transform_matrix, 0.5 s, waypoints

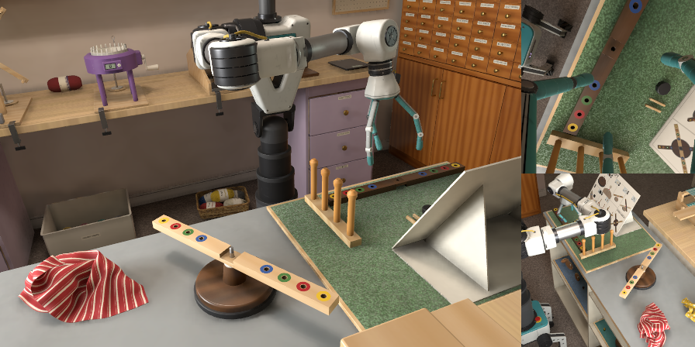R 432 155 132, 11 9 -99, 99 -2 11, 117, tips 0 -29 200, 72 42 200, -72 41 200. Base. Camera 1261 -475 588, -85 28 -46, 34 94 -6
matrix: 0.014 0.994 0.109 0.432 0.996 -0.024 0.091 0.155 0.093 0.108 -0.990 0.132; gripper: 0.117; thumb: 0.000 -0.029 0.200; index: 0.072 0.042 0.200; middle: -0.072 0.041 0.200
base: 0.000 0.000 0.000

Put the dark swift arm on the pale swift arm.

matrix: -0.014 1.000 0.001 0.422 1.000 0.014 0.004 0.176 0.004 0.001 -1.000 0.056; index: 0.071 0.042 0.200; middle: -0.071 0.041 0.200
